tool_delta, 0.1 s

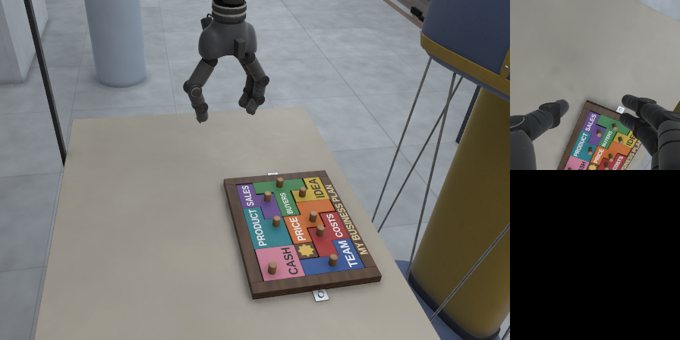R -30 460 802, -1 100 0, 85 1 52, 79, tips 0 -52 176, 15 50 178, -15 50 178. Camera 620, 4 61 79, 100 -6 0

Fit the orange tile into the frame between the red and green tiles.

done
